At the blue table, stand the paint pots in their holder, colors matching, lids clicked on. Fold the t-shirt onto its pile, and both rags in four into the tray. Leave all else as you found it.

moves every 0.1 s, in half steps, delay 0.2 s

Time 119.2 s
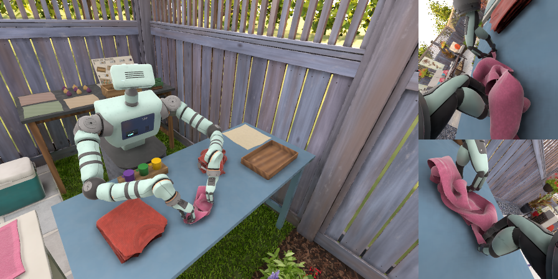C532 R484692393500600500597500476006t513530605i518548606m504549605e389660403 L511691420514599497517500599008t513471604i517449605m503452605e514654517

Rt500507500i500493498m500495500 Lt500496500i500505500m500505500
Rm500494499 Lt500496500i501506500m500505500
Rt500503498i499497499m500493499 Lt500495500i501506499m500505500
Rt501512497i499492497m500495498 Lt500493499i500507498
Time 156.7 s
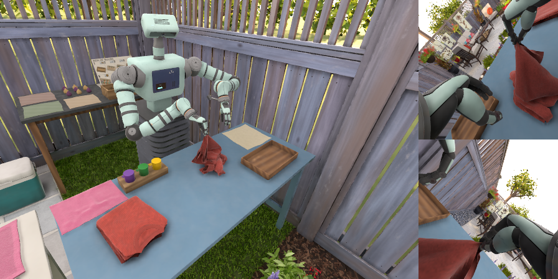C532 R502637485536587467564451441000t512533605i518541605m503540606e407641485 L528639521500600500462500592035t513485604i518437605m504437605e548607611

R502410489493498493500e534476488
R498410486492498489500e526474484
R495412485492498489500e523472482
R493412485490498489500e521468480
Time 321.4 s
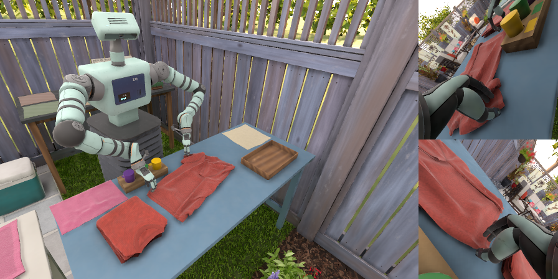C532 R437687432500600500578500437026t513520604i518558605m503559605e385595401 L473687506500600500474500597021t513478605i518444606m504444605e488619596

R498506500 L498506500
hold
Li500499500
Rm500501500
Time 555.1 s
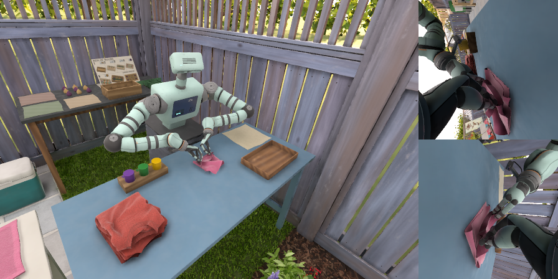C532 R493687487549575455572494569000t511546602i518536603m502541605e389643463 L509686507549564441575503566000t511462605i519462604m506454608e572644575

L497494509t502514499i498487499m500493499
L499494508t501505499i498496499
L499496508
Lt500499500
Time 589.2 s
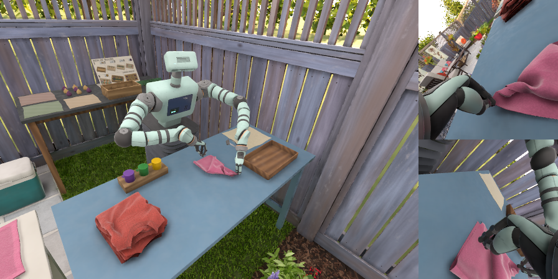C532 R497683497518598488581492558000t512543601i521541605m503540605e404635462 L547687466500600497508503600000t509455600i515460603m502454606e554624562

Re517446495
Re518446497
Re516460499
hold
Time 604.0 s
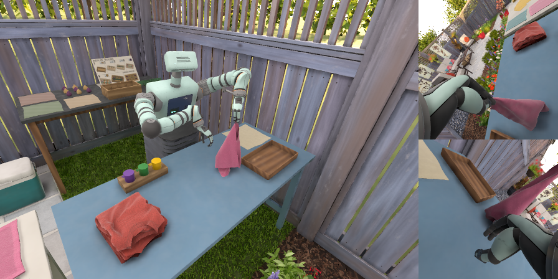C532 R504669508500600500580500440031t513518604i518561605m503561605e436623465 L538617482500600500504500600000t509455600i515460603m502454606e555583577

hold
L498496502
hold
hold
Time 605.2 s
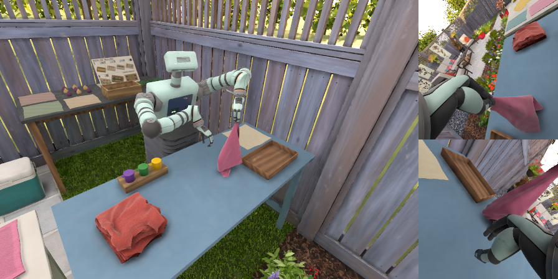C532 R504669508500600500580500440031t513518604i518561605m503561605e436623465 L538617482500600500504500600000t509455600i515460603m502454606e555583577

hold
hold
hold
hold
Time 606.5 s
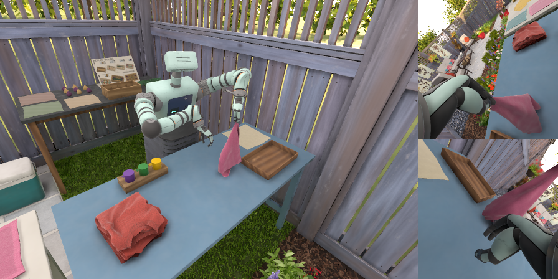C532 R504669508500600500580500440031t513518604i518561605m503561605e436623465 L538617482500600500504500600000t509455600i515460603m502454606e555583577

R488492480500484498500 L492514524500502500500
R483490470500480500500 L489522532500504500500
R482488465500476500500 L488526537500504500500
R484488464500474500500 L488526538500504500500
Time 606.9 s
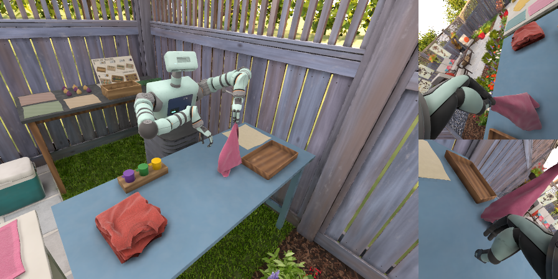C532 R503669505500600500584500446031t513518604i518561605m503561605e431624464 L537619485500600500504500600000t509455600i515460603m502454606e556583579

R483490462500474500500 L486526539500504500500
R483490462500474500500 L488528538500504500500
R484488464500474500500 L488528538502506500500
R484488464498474500500 L488526538
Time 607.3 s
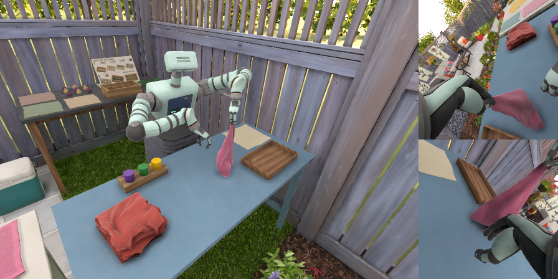C532 R499667497500600500593500463031t513518604i518561605m503561605e417626461 L535625493500600500507500600000t509455600i515460603m502454606e560585586

R486492464498474500500 L489526540500504500500
R490492465500474500500 L486528539500504500500
R493492471500476500500 L488528538500506500500
R496494476500480498500 L488528538500506502500
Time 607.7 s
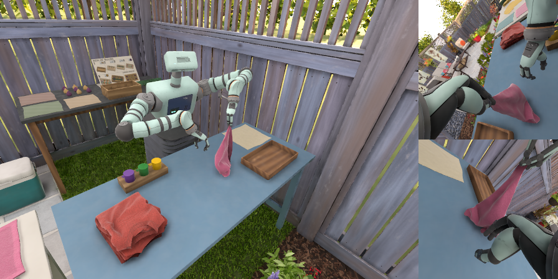C532 R496665489500600500598500482031t513518604i518561605m503561605e406625461 L532632501501600500510500599000t509455600i515460603m502454606e564587593

R497496480500482500500 L488528538500506502500
R497496482500482500500 L486528537502506500500e508506521
R499496482498482500500 L486528539502508500500
R499496482498480500500 L486528537500508500500
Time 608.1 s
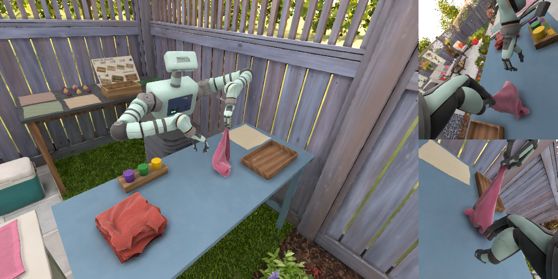C532 R495664483500600500600500498031t513518604i518561605m503561605e401625461 L530639509500600499514501599000t509455600i515460603m502454606e566590599

R499498482500480500500 L488530537500506500500
R499498482500482500500 L486528537500506500500
R501496482500482500500 L486528539500506500500
R501496482500482500500 L486528539502506502500
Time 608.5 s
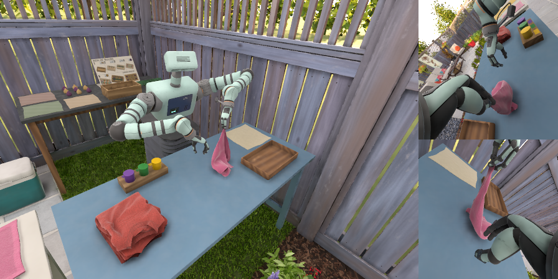C532 R495664478500600500599500513031t513518604i518561605m503561605e400626461 L527646517500600500519500598000t509455600i515460603m502454606e568592604

R501498482500482500500 L486528537502508500500
R501498482500482500500 L488528537500506500500
R501496482498482500500 L488528537500506500500
R499496484498482500500 L488526535500506500500
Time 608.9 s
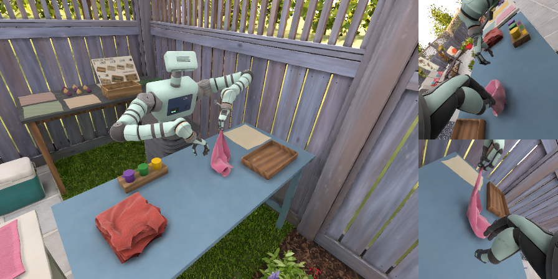C532 R495664474500600500596500526031t513518604i518561605m503561605e400627461 L524653525500600500524500597000t509455600i515460603m502454606e569595609

R500498490500488500500 L490518524500504500500
R499498494500492500500 L492510515500502500500
L495502509500502500500
hold
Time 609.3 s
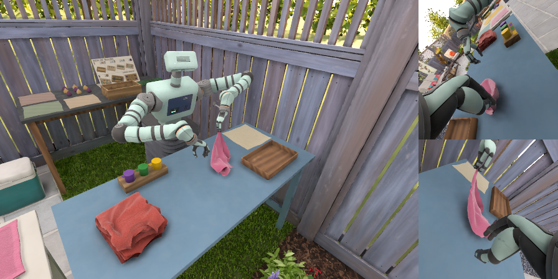C532 R495664470500600500592500538031t513518604i518561605m503561605e402628461 L522659531500600500528500596000t509455600i515460603m502454606e570597613

hold
hold
hold
hold
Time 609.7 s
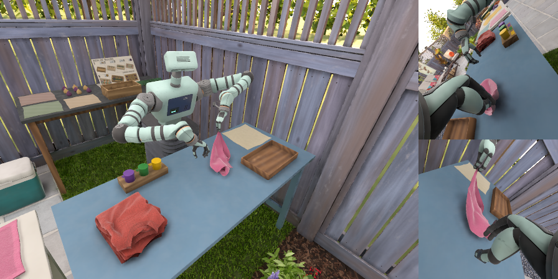C532 R495664470500600500592500540031t513518604i518561605m503561605e402629461 L522659532500600500529500596000t509455600i515460603m502454606e570598613

R505498503t500502500i500498500m500498500
R513498506t500504500
R524500512t500502500
R533502517t500504499i500497499m500498499
R538502518500498498500t500499500i500500501m500499500
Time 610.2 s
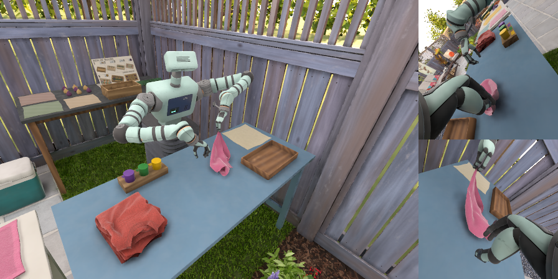C532 R497664470500600500592500540028t513519604i518559605m503560605e404629461 L522659532500600500529500596000t509455600i515460603m502454606e570598613

R539504518t500499500i500501500
R540504520 L498498502
R540502520
R540502520
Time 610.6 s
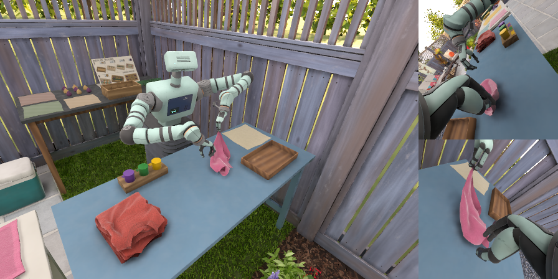C532 R505666473500600500591500541025t513521604i518559606m503558605e412631461 L522659532500600500529500596000t509455600i515460603m502454606e570598613

R539502518500498498500
R538504518
R538504518
R539502518500500498500
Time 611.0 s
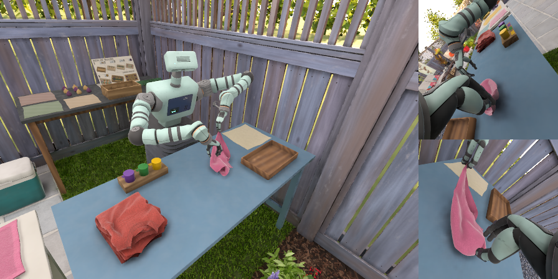C532 R514667477501600500591499541026t513520604i518559605m503558605e421632462 L522659532500600500529500596000t509455600i515460603m502454606e570598613

R539502518
R538506518
R535512516500498498500
R533518517
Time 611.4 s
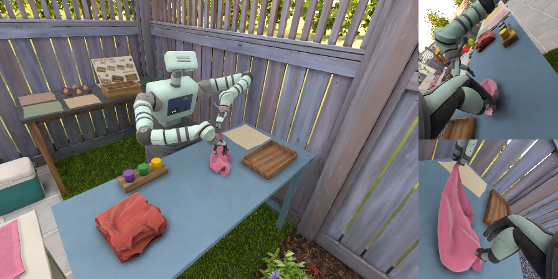C532 R523669481501600500591499542026t513520604i518559605m503558605e430633465 L522659532500600500529500596000t509455600i515460603m502454606e570598613

R531522517
R529526515
R529528513
R525530514
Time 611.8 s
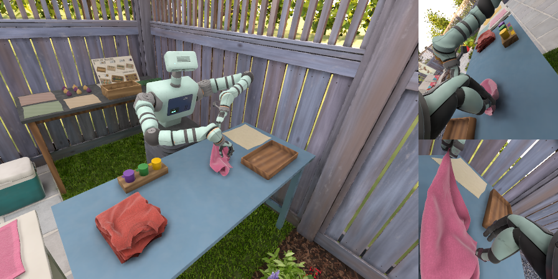C532 R531673484502600501590498543026t513520604i518559605m503558605e438636468 L522659532500600500529500596000t509455600i515460603m502454606e570598613

R522532512
R515534508
R507538505
R501538504
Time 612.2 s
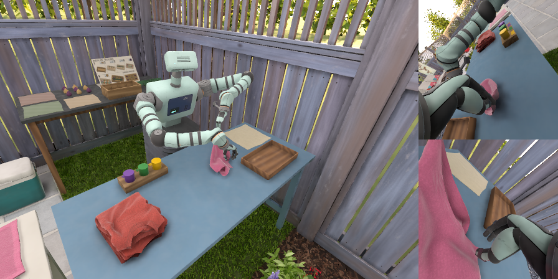C532 R538680487502600501590498543026t513520604i518559605m503558605e444640472 L522659532500600500529500596000t509455600i515460603m502454606e570598613

R498536502
R498526500
R498516500
hold
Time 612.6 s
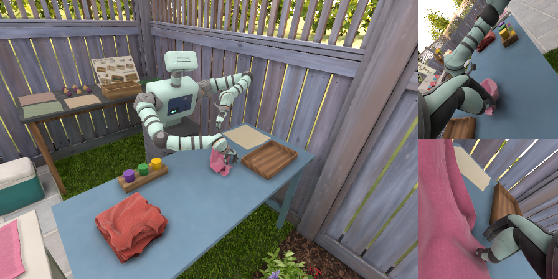C532 R539689487502600501590498543026t513520604i518559605m503558605e445645474 L522659532500600500529500596000t509455600i515460603m502454606e570598613

hold
R498500500
hold
hold
Rt500500501
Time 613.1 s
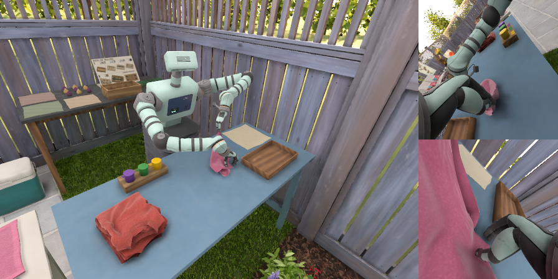C532 R539691487502600500591498542027t513520604i518559605m503558605e445646475 L522659533500600500529500596000t509455600i515460603m502454606e570598613

Rt500504500i500496500m500495500
R496500501
R494500499t500505500i500496500m500495500
Rt500505500i500496500m500495500
R496500501i500496500m500495500
R496500501t500504500i500496500m500495500
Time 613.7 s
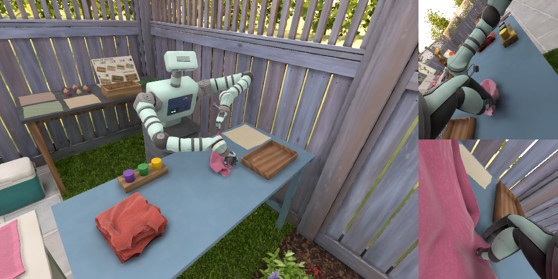C532 R538691487502600500591498542020t513522604i518556605m503554605e445646474 L522659532500600500529500596000t509455600i515460603m502454606e570598613

R496500499t500505500i500496500m500494500
R496500499t500505500i500496500m500494500
R496500501t500505500i500496500m500494500
Rt500506500i500496500m500494500
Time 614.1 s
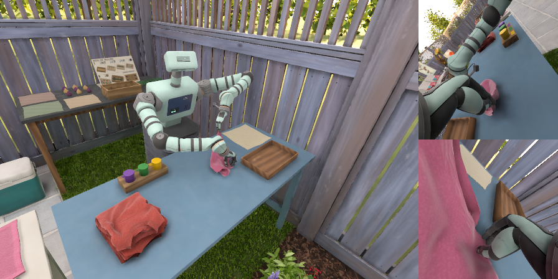C532 R538691487502600500591498542011t513525605i518551605m503548606e444646474 L522659532500600500529500596000t509455600i515460603m502454606e570598613

Rt500506500i500495500m500494500
Rt500506499i500495500
Rt500507499i500495500
Rt500507499i500495499
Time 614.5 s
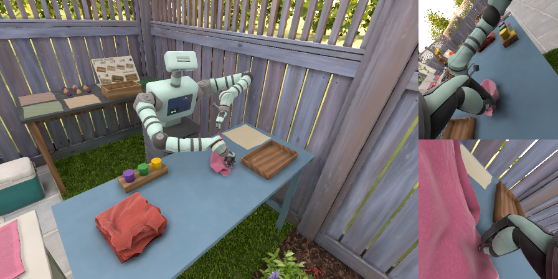C532 R538691487502600500591498543001t512530605i518546605m503541606e444646474 L522659532500600500529500596000t509455600i515460603m502454606e570598613

Ri500495499m500498499
Rt501506500i500495499
Rt501511496i499494498m501495497
Rt503521491i498488494m501492495
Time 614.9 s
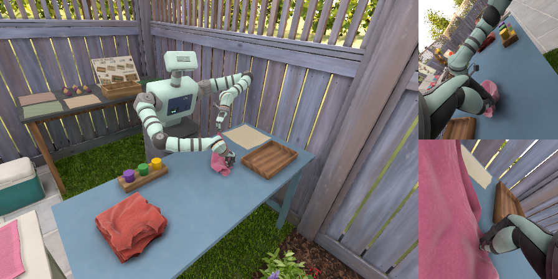C532 R538691487502600500590498543000t512533605i518542605m503540606e444646474 L522659533500600500529500596000t509455600i515460603m502454606e570598613

Rt504528486i497484492m501491495
Rt504526487i497484492
Rt503524488
R498494500
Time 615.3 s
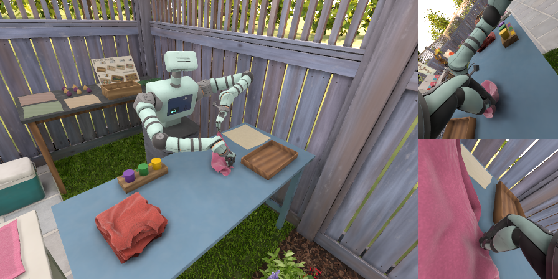C532 R538691487502600500591498542000t513537604i519540605m505537605e444646474 L522659532500600500529500596000t509455600i515460603m502454606e570598613

R498486498
R500474498
R502464498
R500462498
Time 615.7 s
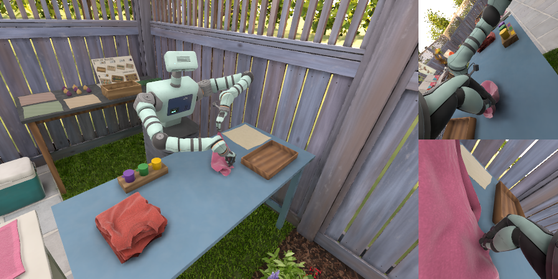C532 R538691487502600500590498543000t512539604i518539604m504537605e444646474 L522659532500600500529500596000t509455600i515460603m502454606e570598613

R500462498
R501460496
R501462496t501498501i499503501m499505501
R502464498
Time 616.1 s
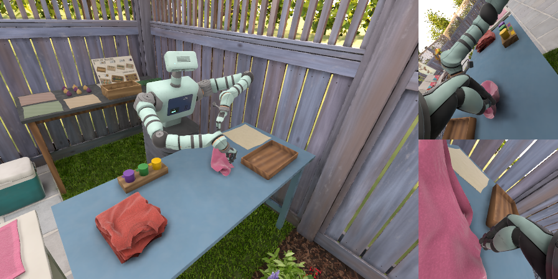C532 R539683486502600500590498543000t512539604i518539604m504537605e445642473 L522659532500600500529500596000t509455600i515460603m502454606e570598613

R500466498
R500474498i500499500e506482497
R498484500t500500499
R498492500
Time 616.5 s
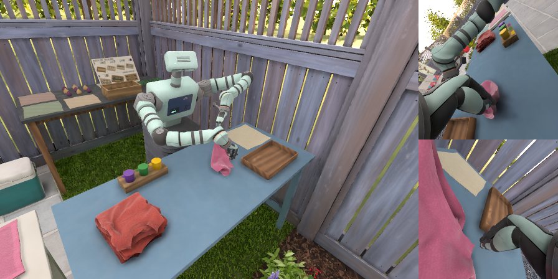C532 R539676485502600500591498542000t512537605i518543606m503540605e445638472 L522659532500600500529500596000t509455600i515460603m502454606e570598613

hold
Rt500501499m500501500
Rt500502499i500498499
Rt500503499
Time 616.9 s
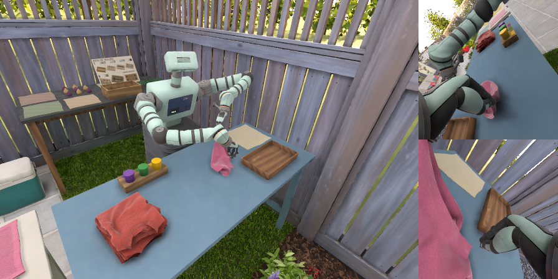C532 R539674485502600500591498542000t512536604i518543606m503541605e446636471 L522659532500600500529500596000t509455600i515460603m502454606e570598613

hold
hold
Rt501502499i500501500
hold
hold
Rt500503499
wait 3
Ri501501500
Rt500502499
hold
hold
Rm500499500
Rt500503499
hold
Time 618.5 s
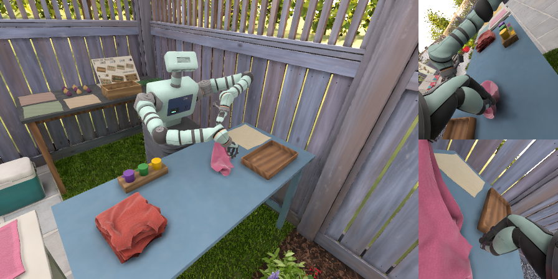C532 R539674485502600500591498542000t511536604i519540605m503541605e446636471 L522659532500600500529500596000t509455600i515460603m502454606e570598613

Rt500502499
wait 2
Rt500503499
hold
R496500503t500499499i501505501m500503500
R496504503t500490500i501513502m500507499
R499512504500498502500t499483501i502519502m499516501
R499520506499496504500t500484501i501517501m500512500
R499524506i500509499m500512501
